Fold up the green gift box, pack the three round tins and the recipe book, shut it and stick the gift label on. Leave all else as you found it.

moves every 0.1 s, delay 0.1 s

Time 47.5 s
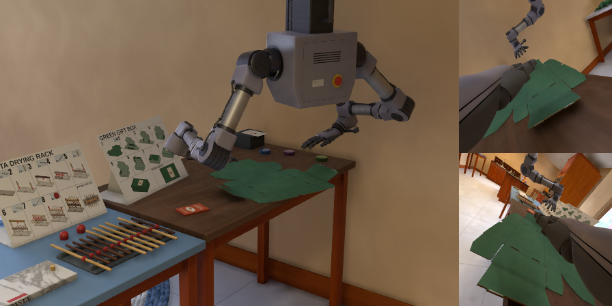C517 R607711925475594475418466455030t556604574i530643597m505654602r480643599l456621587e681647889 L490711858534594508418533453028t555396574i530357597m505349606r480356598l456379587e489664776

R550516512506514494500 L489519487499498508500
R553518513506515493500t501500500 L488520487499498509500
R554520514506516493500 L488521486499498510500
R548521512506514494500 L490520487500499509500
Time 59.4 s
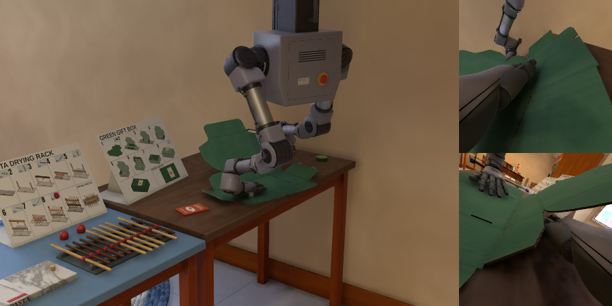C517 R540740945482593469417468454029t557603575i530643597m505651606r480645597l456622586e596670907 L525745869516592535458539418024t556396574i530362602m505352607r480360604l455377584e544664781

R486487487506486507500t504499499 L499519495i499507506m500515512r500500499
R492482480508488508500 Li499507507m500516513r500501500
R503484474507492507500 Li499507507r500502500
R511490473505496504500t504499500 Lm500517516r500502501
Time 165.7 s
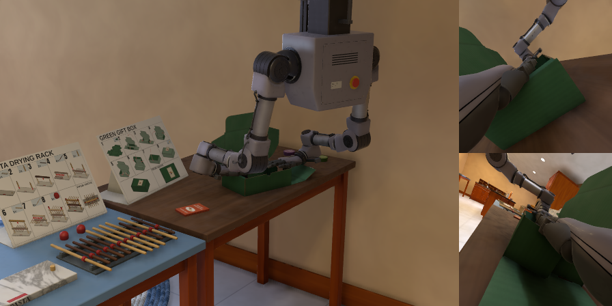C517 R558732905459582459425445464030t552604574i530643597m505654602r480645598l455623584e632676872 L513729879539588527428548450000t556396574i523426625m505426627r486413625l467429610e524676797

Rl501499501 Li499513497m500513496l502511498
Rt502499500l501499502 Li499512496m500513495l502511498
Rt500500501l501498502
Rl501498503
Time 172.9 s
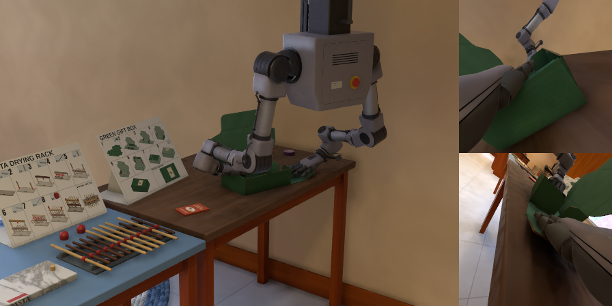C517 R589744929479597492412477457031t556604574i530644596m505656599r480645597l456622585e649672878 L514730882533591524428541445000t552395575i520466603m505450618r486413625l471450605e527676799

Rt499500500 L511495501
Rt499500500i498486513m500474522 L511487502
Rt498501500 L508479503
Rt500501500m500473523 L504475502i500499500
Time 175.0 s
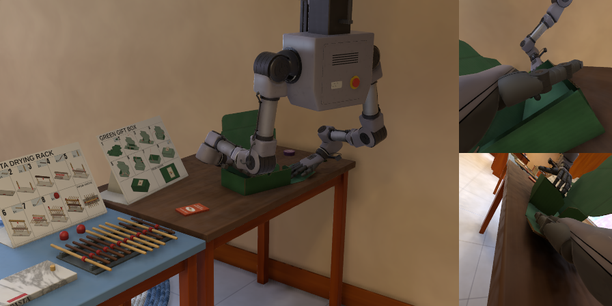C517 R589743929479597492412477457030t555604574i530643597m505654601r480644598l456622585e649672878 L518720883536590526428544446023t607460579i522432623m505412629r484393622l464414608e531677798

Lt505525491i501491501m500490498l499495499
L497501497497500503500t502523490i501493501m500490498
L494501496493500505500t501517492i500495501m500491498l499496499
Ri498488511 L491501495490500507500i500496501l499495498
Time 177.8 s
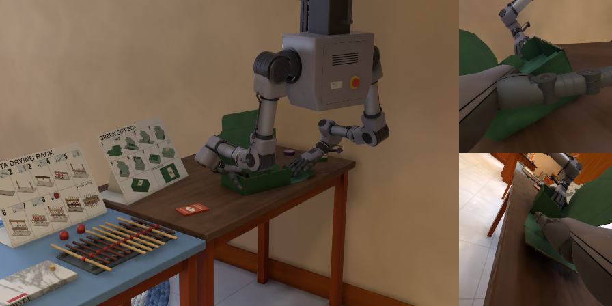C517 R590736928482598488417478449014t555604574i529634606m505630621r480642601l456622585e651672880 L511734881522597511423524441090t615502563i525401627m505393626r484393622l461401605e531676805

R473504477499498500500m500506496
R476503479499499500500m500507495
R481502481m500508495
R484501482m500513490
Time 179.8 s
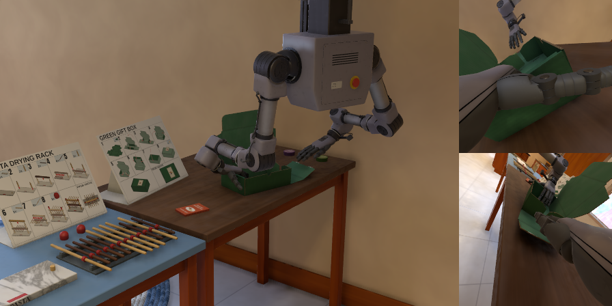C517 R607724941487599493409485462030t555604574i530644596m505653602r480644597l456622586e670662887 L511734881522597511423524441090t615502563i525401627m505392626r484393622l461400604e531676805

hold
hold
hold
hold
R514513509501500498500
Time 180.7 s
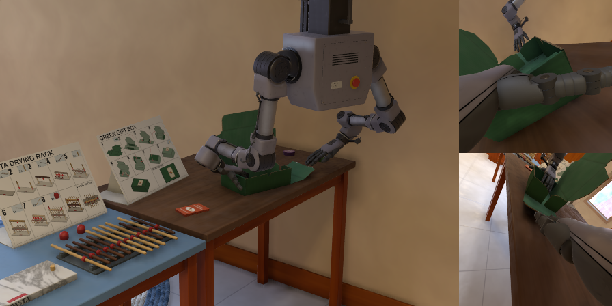C517 R617734947490599496407489466030t555604574i530644596m505653602r480644597l456622586e670660889 L511734881522597511423524441090t615502563i525402627m505393626r484393622l461400604e531676805

R490517493500498500500
R481508490500495501500
R472505487499492502500
R467503487498489502500
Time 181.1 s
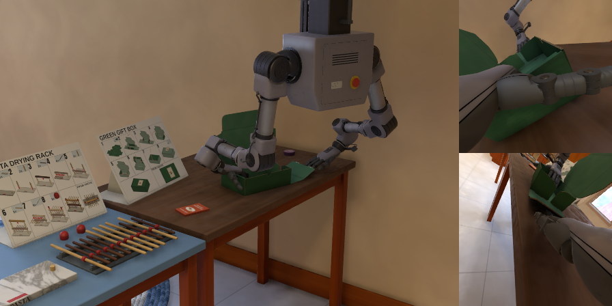C517 R610740944489599495408488462030t555604574i530644596m505654602r480644597l456622586e662665888 L511734881522597511423524441090t615502563i525402627m505393626r484393622l461399604e531676805

R468502490498488502500
R468500491498487502500
R469499491498487502500
R473492490498491503500
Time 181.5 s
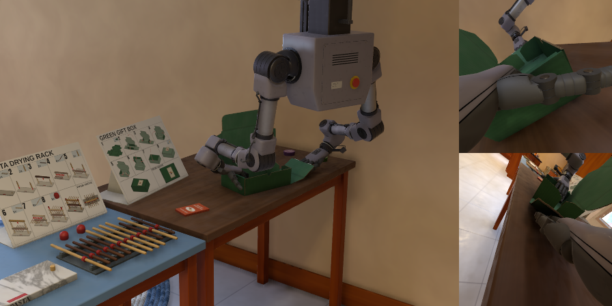C517 R597741939487599490417484447030t555604574i530644596m505653602r480644597l456622586e648669889 L511734881522597511423524441090t615502563i525401627m505392626r484393622l461399604e531676805

R480487489497497503500
R490490491498500502500
Rm500502498
Rm500502497
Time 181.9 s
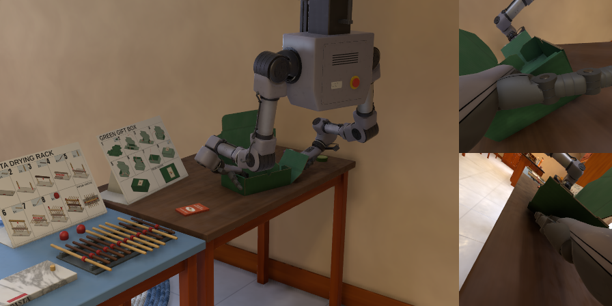C517 R589737936484598487420480443029t555604574i530644596m505652604r480644597l456622586e643670888 L511734881522597511423524441090t615502563i525401627m505393626r484393622l461399604e531676805

hold
R499498498m500502497
R491492492499500502500m500504495
R481486485498501503500m500503496
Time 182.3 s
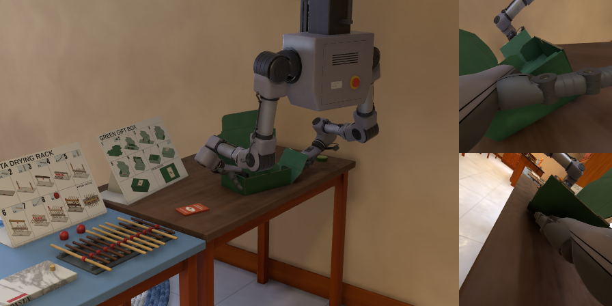C517 R589737935484598487420479443029t555604574i530644596m505651604r480644597l456622586e643670888 L511734881522597511423524441090t615502563i525402627m505393626r484393622l461399604e531676805

R475485481497501504500m500503496
R475487481496501504500m500503496
R484482487497500504500m500504496
R494475494498500503500
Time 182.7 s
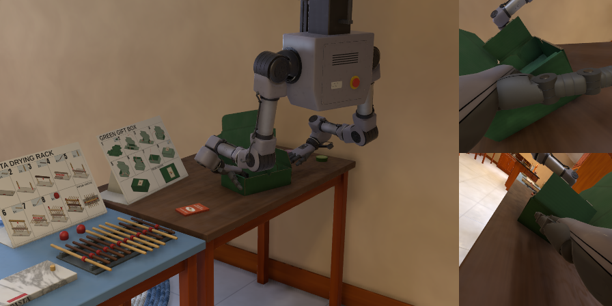C517 R579731928479596483421473445028t555604574i530644596m505650605r480644597l456622586e641672883 L511734881522597511423524441090t615502563i525402627m505393626r484393622l461399604e531676805

R495470495498500503500m500507493
R491471493497500504500m500509491
R484479489496499505500m500510490
R482490486496499504500m500506493
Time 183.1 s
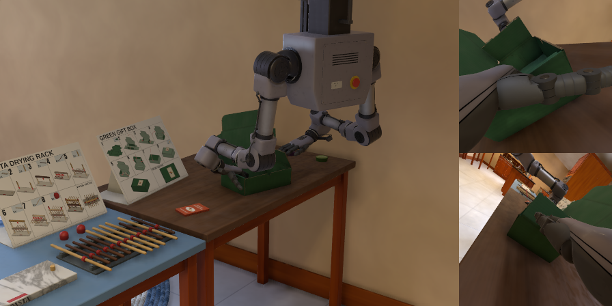C517 R576719926474595480422467446030t555604574i530644596m505654601r480644597l456622586e645672882 L511734881522597511423525441090t615502563i525402627m505392626r484393622l461399604e531676805

R479501484497500504500
R478510483498500503500
R478517483498500502500m500500499
R479519484m500499502
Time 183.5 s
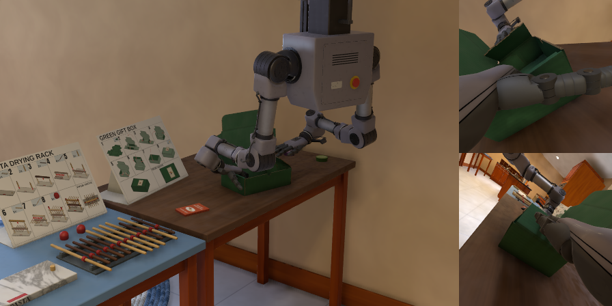C517 R567720920469592476425461447033t555604574i530644596m505659595r480644597l456622586e639674879 L511734881522597511423524441090t615502563i525402627m505393626r484393622l461399604e531676805

R481521485499500501500m500498503r500501500
R482521485i500499501m500496505r500501500
R481519485499500501500r500499502
R479517485499501502500
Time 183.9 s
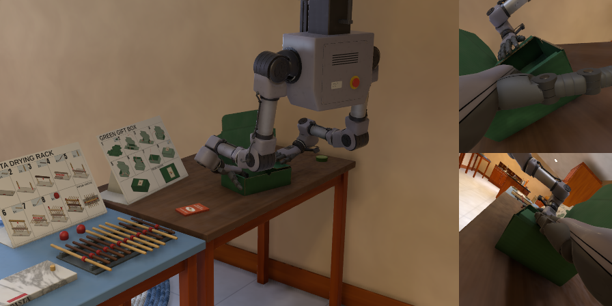C517 R558728914467591474426459448031t555604574i530644596m505655600r480646596l456622585e630676874 L511734881522597511423524441090t615502563i525402627m505393626r484393622l461399604e531676805

R481516486m500499501
R484518486500500500500t499500501
R489516488
R494513491501501500500t498500501
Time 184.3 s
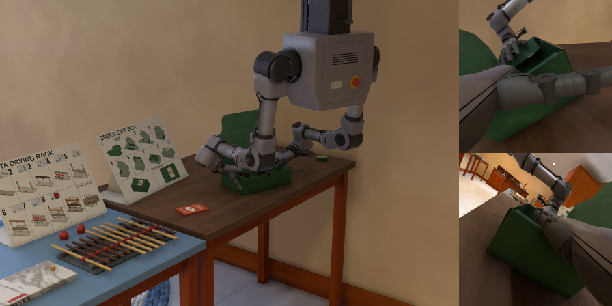C517 R552730910465590472427456448031t559603573i530643597m505653602r480645598l456622585e623675872 L512734881523597511423525441088t615502563i525403627m505394626r484393622l461399604e531676805

Rt496501502
Rt496501502
hold
Rt493502502
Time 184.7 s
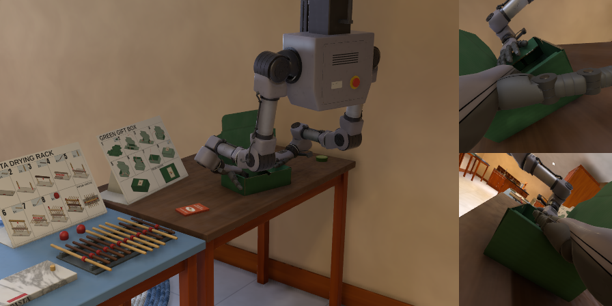C517 R551730910466590472427456448031t560603573i530643597m505653602r480645598l456622585e622676872 L512734881523597511423525441089t615502563i525402627m505393626r484393622l461399604e530676804

Rt492502502
hold
Rt493501502
hold
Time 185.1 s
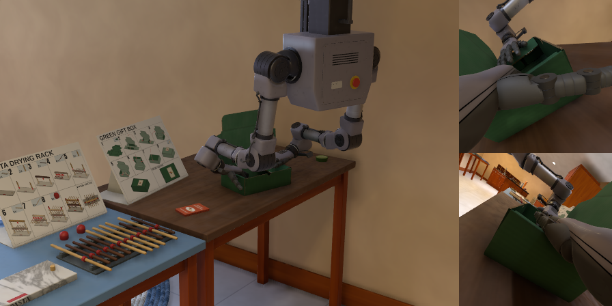C517 R551730910466590473426456448029t556604574i530643597m505653602r480645598l456622585e622676871 L512734881523597511423525441089t615502563i525402627m505393626r484393622l461399604e530676804

hold
hold
Rt497501501i499495506m500492508r501493507l501496505
Ri499496505m500489511r501490510l501497504
Ri499496505m500489510r501489510l501497504
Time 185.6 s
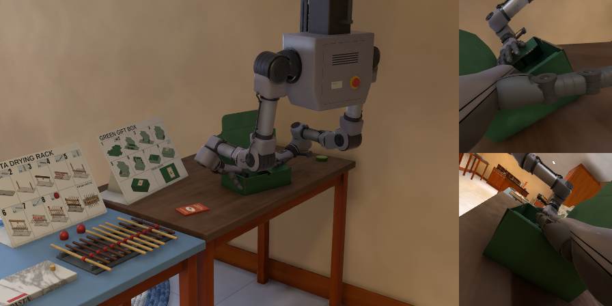C517 R551730910466590473426457448028t553604575i530642598m505652603r480644599l456621586e622676871 L512734881523597511423525441089t615502563i525402627m505393626r484393622l461399604e531676804

Ri499489509m500488510r501489509l501496504
Ri499489509m500487509r501488509l502491508
Ri499489509m500487508r501488508l502491508
Ri499488507m500487507r501487507l502491507
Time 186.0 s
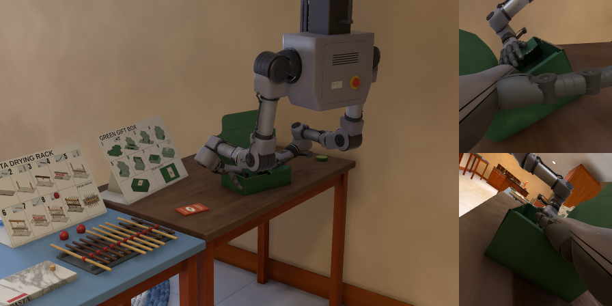C517 R551730909466590473426457448015t554604575i529631609m505636617r482629612l457615593e623676871 L512734881523597511423525441089t615502563i525402627m505393626r484393622l461399604e530676805

Ri499488507m500486506r501487506l502490507
Ri499488506m500486506r501487506l502490506
Ri499487505m500486505r501486505l502490506
R500514495i499487505m500486504r501486504l502490505
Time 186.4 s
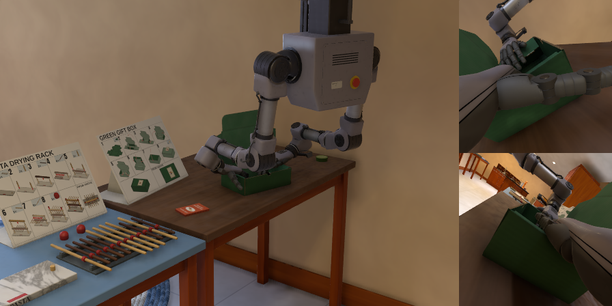C517 R550730909465590473426456448000t553605575i527617617m505619626r483613620l459606600e622676871 L511734881523597511423525441089t615502563i525402627m505393626r484393622l461399604e531676805

Ri499487504m500485503r501486503l502489505
Ri499487503m500485502r501486503l502489505
hold
hold
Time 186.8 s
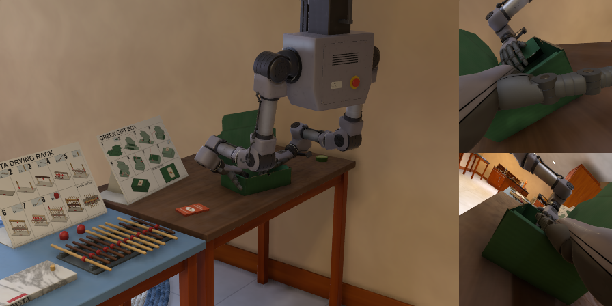C517 R550730909466590474426457448000t552605575i526601623m505601630r485599624l461597605e622676871 L511734881523597511423525441089t615502563i525402627m505393626r484393622l461399604e531676805

Ri499487501m500485500r501486500l502489503
Ri499487501r501486500l502489503
Ri499487500m500486499r501486500l502489502
Ri499487499m500486498r501486498l502488501
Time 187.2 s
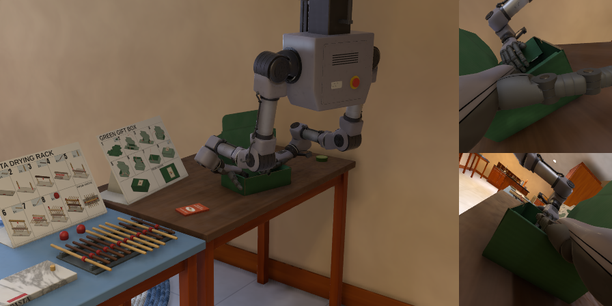C517 R550731909466591474426458448000t552605575i524587624m505586630r486583626l464584610e622676870 L511734881523597511423525441089t615502563i525402627m505393626r484393622l461399604e531676805

Ri499487499m500486497r501486498l502488501
Ri499487498m500486497r501487497l502488500
Ri499487497m500487496r501487497l502489499
Ri499488497m500487495r501487496l502489499
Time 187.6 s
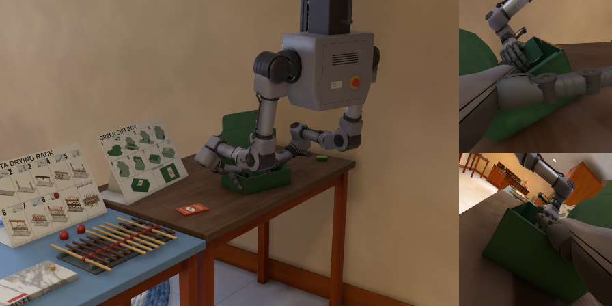C517 R550731909467591474425458448000t551605575i523572623m505569628r487568624l467570611e622676870 L511734881523597511423525441089t615502563i525402627m505393626r484393622l461399604e531676805

Ri499488496m500487495r501487495l502489498
Ri499488495m500488494r501488495l502489497
hold
hold
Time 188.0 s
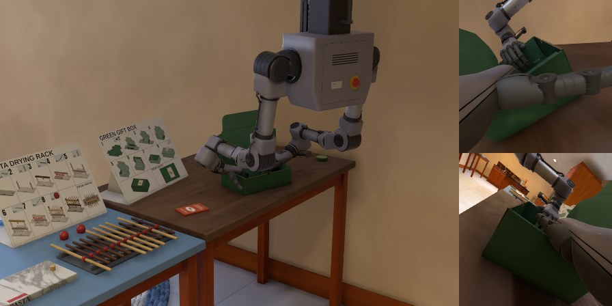C517 R550731909467591474425458448000t551605575i522557618m505554622r489554619l470556609e622676870 L511734881523597511423525441089t615502563i525402627m505393626r484393622l461399604e531676805

hold
R502511496
R500508497499499502500
R497504499500499501500
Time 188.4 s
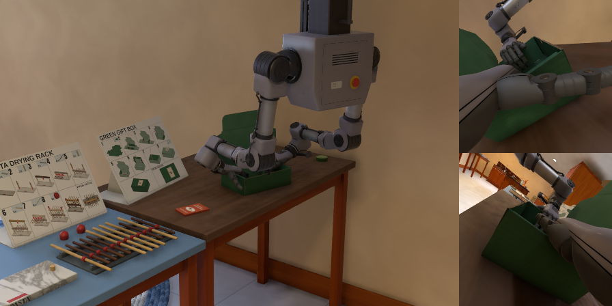C517 R550731909467591474425458448000t551605575i521552616m505550619r489550618l471552607e622676870 L511734881523597511423525441089t615502563i525402627m505393626r484393622l461399604e531676805

R496501502503499497500
R497499505506499492500i499490493m500489492r500498499l502491496
R499497507508499489500r500496498
R502496508508500488500i499490493m500490492r500495497
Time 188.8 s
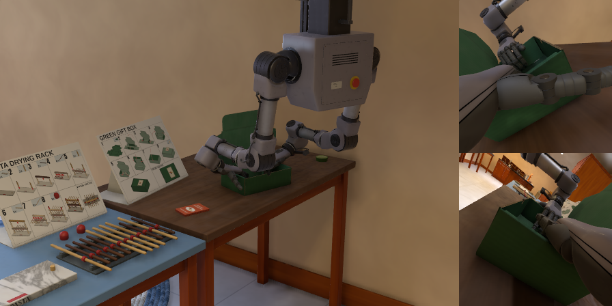C517 R549730911474594479423467445000t551605576i521547612m505546616r489549617l472548605e618676870 L511734881522597511423524441090t615502563i525402627m505392626r484393622l461399604e531676805

R503497505505500492500i499491494m500490491l501496497
R503499503i499491493m500490491
Ri499491492l500498498
R505501503501500500500i499491492l500498497
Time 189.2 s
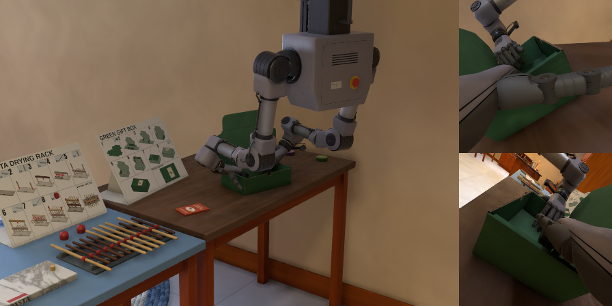C517 R548729912483597485421477443000t551605576i520541608m505541613r489544615l473542601e613675868 L511734881522597511423524441090t615502563i525401626m505392626r484393622l461399604e531676805

Ri499492492
Ri499492492l500498497
R502500501500500500500i499492491 L502500500500500500500
hold
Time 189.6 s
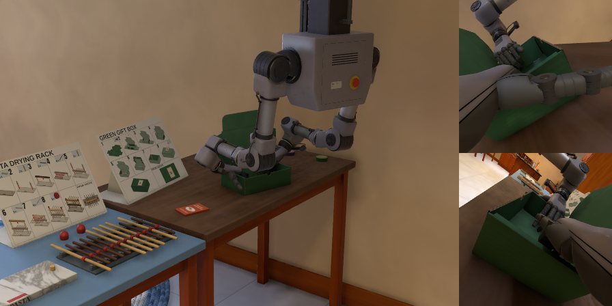C517 R548730912482597485421477443000t551605576i520539606m505539611r489544615l473540598e613675867 L511734881522597511423524441090t615502563i525401626m505392626r484393622l461399604e531676805

Ri500493493m500496496 Li501491497m500499498
Ri500494496 L500503500i501491497m500494497
Ri500494498 Li501491497m500492497
R503500500i500495499 L501504500498499500500i501493498m500496499
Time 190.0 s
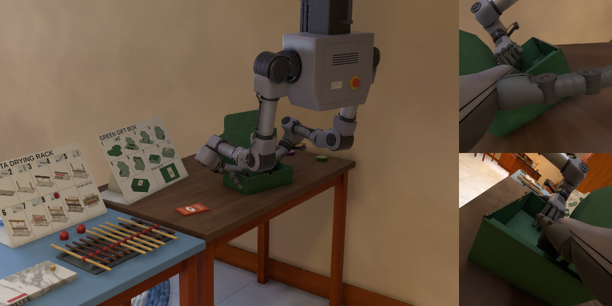C517 R548729912482597485421477443000t551605576i520532600m505534606r489544615l473539598e613675867 L512733881522597511423524442091t615502563i526398626m505394625r484393622l461399604e531676805

R507496501499500503500i500498501 L501510498496499500500i501495498m500500501
R510496501497499506500i500501503 L502514497494499501500i500497499m500502501
R513503498494499510500i500503502 L502514496m500502501
R513511494492500511500i500503499m500499499 L503514496i500501501m500505502
